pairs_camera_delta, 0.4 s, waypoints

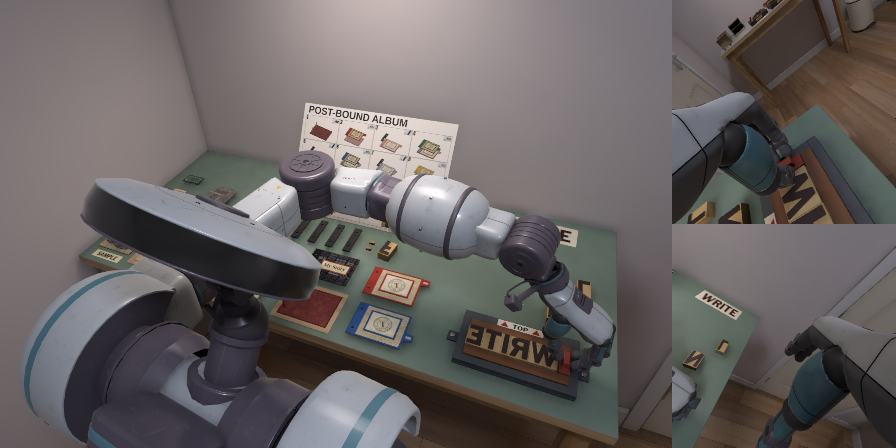R 577 76 667, 6 77 63, 50 -57 65, 119, tips 21 -14 152, 30 130 154, 6 130 155. L 432 247 869, 7 75 66, -88 -26 39, 12, tips 21 -42 153, 29 -76 155, 5 -74 156. Camera 817, -6 -77 -64

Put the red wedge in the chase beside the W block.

R: position x=+1 y=+0 z=+0 thumb thumb_x=+0 thumb_y=+0 thumb_z=+0 | L: position x=+3 y=-6 z=-4 rotation rx=-2.5 ry=-3.8 rz=-1.8 grip=+12 thumb thumb_x=+1 thumb_y=+8 thumb_z=+1 index index_x=+1 index_y=-3 index_z=+0 middle middle_x=+0 middle_y=-5 middle_z=-1
